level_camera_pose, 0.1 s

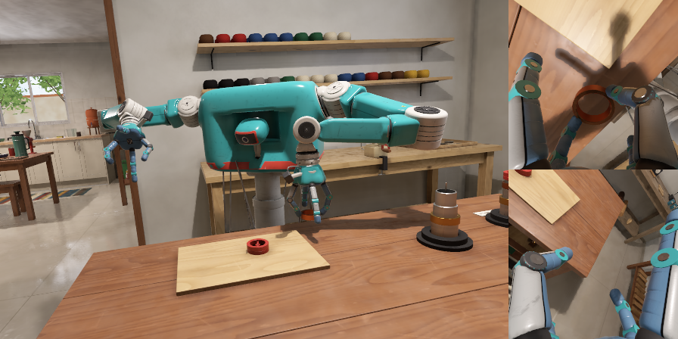R -350 103 838, 16 58 -80, -98 -1 -20, 69, tips 0 -42 123, 96 0 109, 0 41 123, -94 0 111. L 129 268 787, 1 100 -4, -100 1 -4, 46, tips 0 30 123, 79 0 120, 0 -30 123, -79 0 120. Base. Camera 319, -1 18 98, 100 7 0
R412526459516558420402499480069t500500500i500500500m500500500r500500500 L532567447501600496400501496046t500500500i500500500m500500500r500500500 B500500500

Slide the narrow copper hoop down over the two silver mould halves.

Rt500501500r497500497 L533567446501600496400501496031t500489496i496500502m500516494r504500502
